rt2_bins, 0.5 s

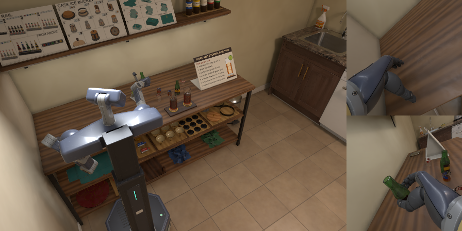R 755 -478 145, 87 -11 -48, -8 -99 8, 38, tips 14 19 124, 24 72 125, 7 73 125, -10 43 56, -22 42 51. L 379 312 63, 0 -4 -100, -100 4 -1, 96, tips 15 12 123, 21 -106 124, 4 -106 125, -13 -107 122, -28 -104 102. Base. Camera -966 129 1328, 66 -34 -67, -48 -88 -3

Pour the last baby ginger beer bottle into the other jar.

0 147 133 80 146 101 142 193 128 128 128 128 128 128 128 128 128 128 128 128 128 128 128 128 128 128 128 128 128 0 128 128 128 128 128 128 128 128 128 128 128 128 128 128 128 128 128 128
